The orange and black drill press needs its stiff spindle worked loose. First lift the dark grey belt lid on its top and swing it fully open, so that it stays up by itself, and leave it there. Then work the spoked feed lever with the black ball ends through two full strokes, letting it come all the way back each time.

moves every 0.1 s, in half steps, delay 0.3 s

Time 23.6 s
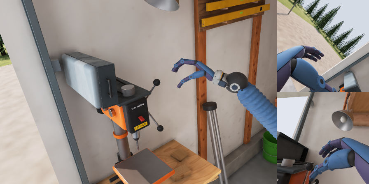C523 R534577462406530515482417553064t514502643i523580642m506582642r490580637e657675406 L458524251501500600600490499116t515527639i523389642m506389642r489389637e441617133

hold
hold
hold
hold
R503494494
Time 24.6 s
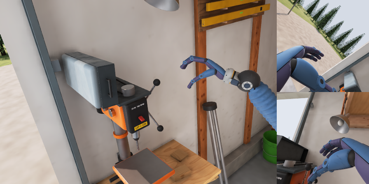C523 R541576458406530515482417553075t515496642i523586642m507586642r489587637e660677403 L458524251501501600600490499116t515527639i523389642m506389642r489389637e441617133

hold
hold
hold
hold
hold
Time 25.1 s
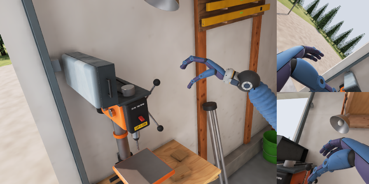C523 R541576458406530515482417553075t515496642i523586642m507586642r489587637e660677403 L458524251501501600600490499116t515527639i523389642m506389642r489389637e441617133

hold
hold
hold
hold
hold
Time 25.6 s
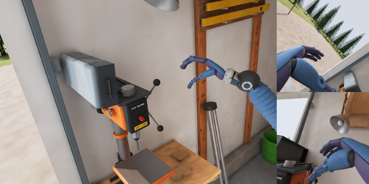C523 R541576458406530515482417553075t515496642i523586642m507586642r489587637e660677403 L458524251501501600600490499116t515527639i523389642m506389642r489389637e441617133

done
